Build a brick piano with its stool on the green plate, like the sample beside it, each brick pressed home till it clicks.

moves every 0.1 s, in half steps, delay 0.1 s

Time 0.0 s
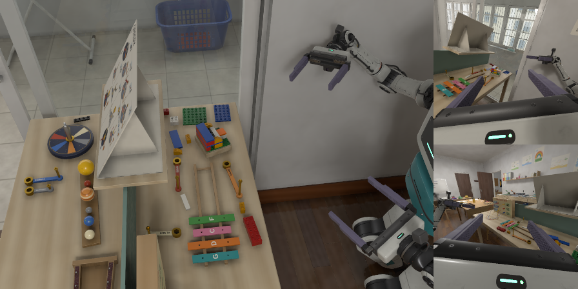C547 R577719526444507418419518556128e672762585 L588727418445507583576462553128e669779339

hold
B504500502
B513500506
B526500512
B538501519
B548501524
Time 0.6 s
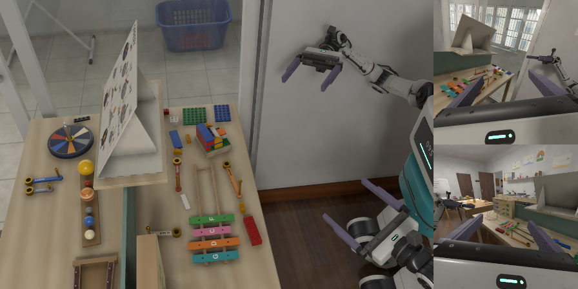C547 R564718523447507416417518554128e658762584 L579726414442507581574462556128e663779339

B556501527
B561501529
B563502530
R500500498 L500500498 B561502530
B557502528
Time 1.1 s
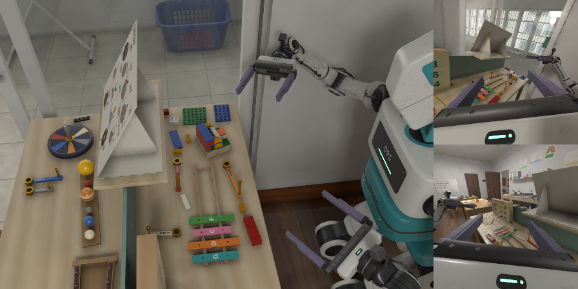C547 R524719507457507410412518544128e611762579 L552727401434507574567462564128e643778336

B550501525
B541501520
B530501515
R502498502 L502498502 B518500509
hold
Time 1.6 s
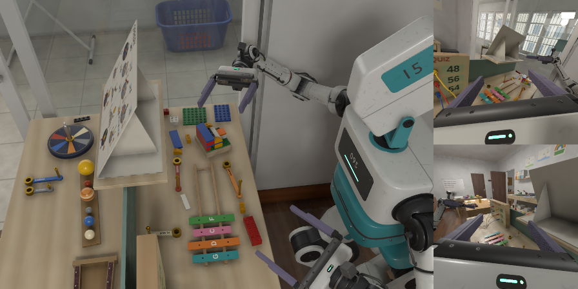C547 R501719495463507407409518538128e582762573 L535727391429507570563462568128e631778332

hold
hold
hold
hold
hold
R488510506504504498460
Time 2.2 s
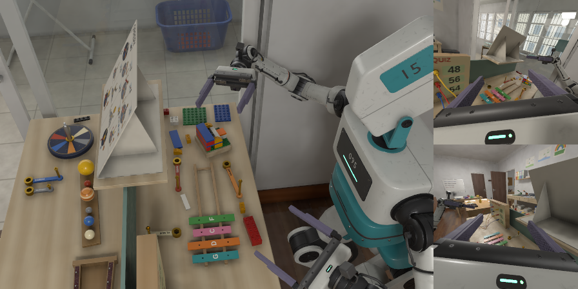C547 R501719495463507407409518538128e582762573 L536727392429507570563462568128e632778332

R474522516508510496460
R456536528516518494460
R440552540522524492500
R428560550526530490460
R424564554528532488466
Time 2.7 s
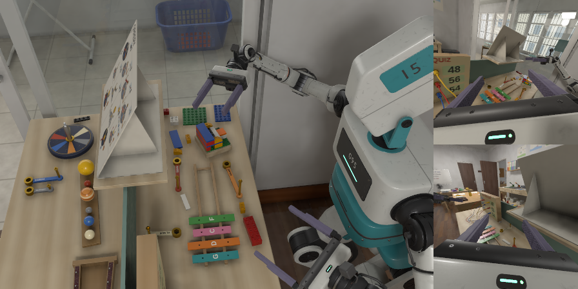C547 R492726501452519414415517550088e583757576 L535727392429507570563462568128e632778332

R426562560528532486500
R430562566526532486500
R434562574524534484500
R440560578524534480500
R446558582524534478500
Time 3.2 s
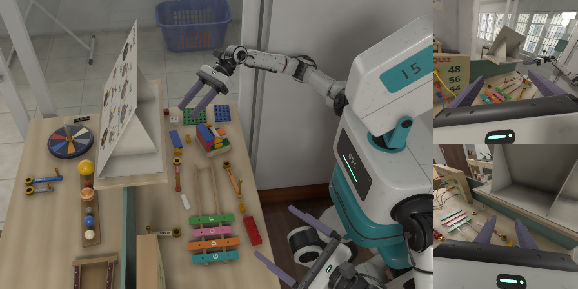C547 R471745521434547442439510579054e580743579 L535727392429507570563462568128e632778332

R450558584522534476500
R458558588520536474500
R466558592520538472500
R474558590520538470500
R482560582516538470500
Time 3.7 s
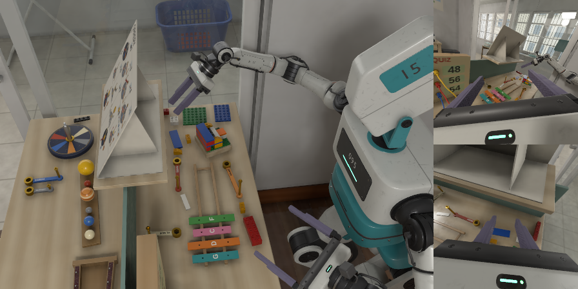C547 R459761545435572476470504595054e569743573 L535727392428507570563462568128e632778332

R492562562512530476500
R498564540508520482500
R498554520504510490500
R498538508502504496500
R500520500
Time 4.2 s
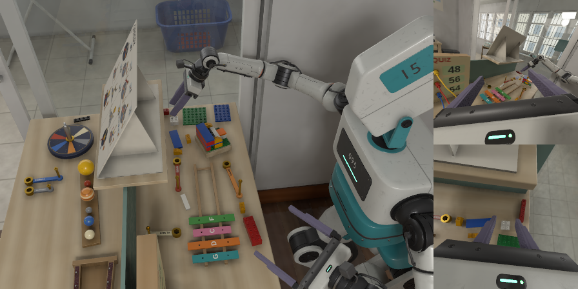C547 R457777557446584495490500600054e564745570 L535727392429507570563462568128e632778332

hold
hold
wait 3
R502500500
hold
hold
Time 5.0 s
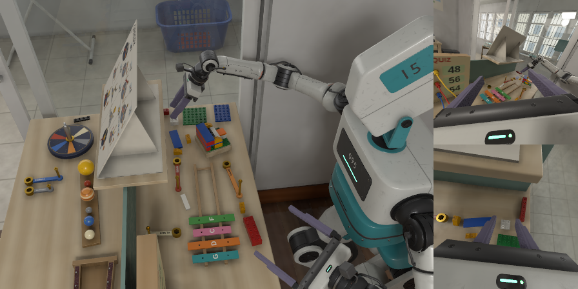C547 R457778557446584495491500600054e564745570 L535727392429507570563462568128e632778332

hold
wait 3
R498518500500498500500
R498538502500496500500
R496552502500496500500
R498552502500496502500
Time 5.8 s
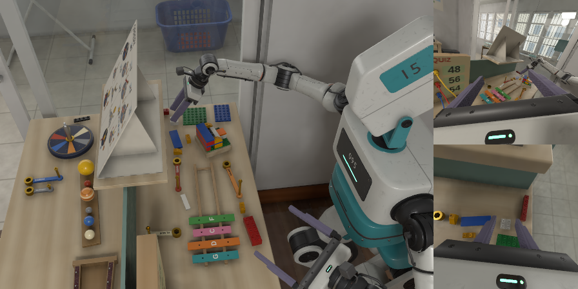C547 R457785558446584494488500599054e565747570 L535727392429507570563462568128e632778332

R498538500
R500520502
hold
R500502500
hold
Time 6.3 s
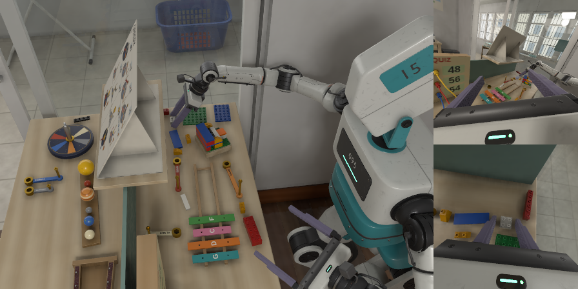C547 R457791558446584493487500599054e567749570 L535727392429507570563462568128e632778332

R500500500500500500460
R500500500500500500460
R500500500500500500460
hold
R500500500500500500463
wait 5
R500490500
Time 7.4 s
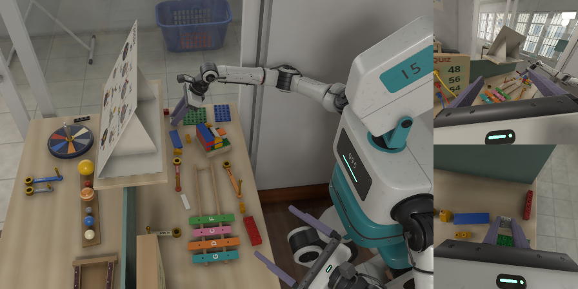C547 R457791558446584493487500599030e567749570 L535727392429507570563462568128e632778332

R500482500
R502472500
R506462500
R516440500
R528424500500502498500
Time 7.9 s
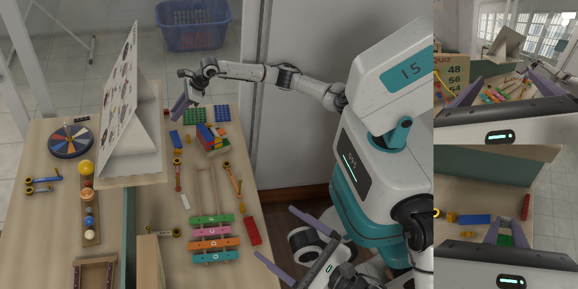C547 R458784558446584493487500599030e566747571 L535727392429507570563462568128e632778332

R548434502498504498500
R566462502498504500500
R570506502500504500500
R564544500500504500500
R546564498
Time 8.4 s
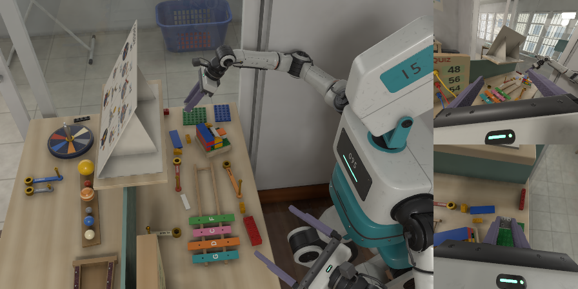C547 R474776558445583496492499600030e582736581 L535727392429507570563462568128e632778332

R528564498
R512546500
R504524500
R500510500
hold
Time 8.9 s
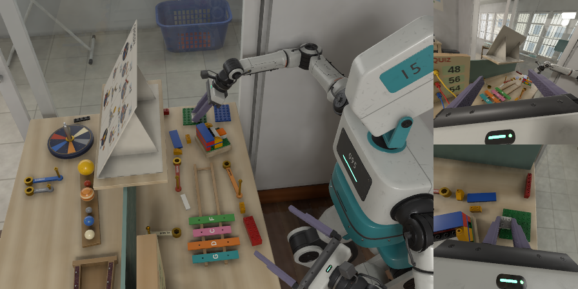C547 R478787558445583495492500600030e587733583 L535727392429507570563462568128e632778332

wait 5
R498502502
R496504504500502500500
hold
hold
hold
